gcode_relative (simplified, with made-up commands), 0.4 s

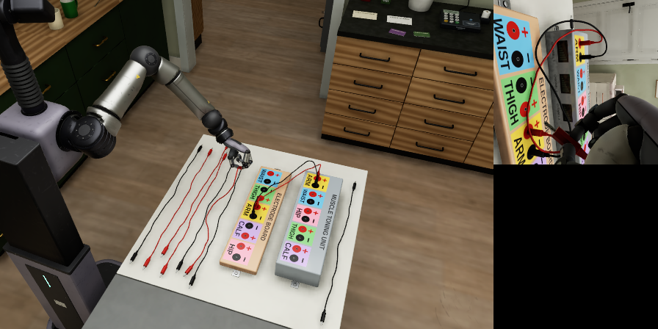R 342 -500 138, -52 -20 -83, 27 -96 7, 1, tips 16 28 90, 16 47 92, 5 38 53, -9 37 47. Base. Camera -641 -885 1185, 67 25 -69, 35 -94 1

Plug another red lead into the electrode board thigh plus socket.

G91 G1 X-4.4 Y-52.8 Z-13.7 A-1.9 B14.8 C3.8 S0.0
M100 (thumb) 0.8 2.9 -1.1
M100 (index) 0.9 -2.2 -1.2
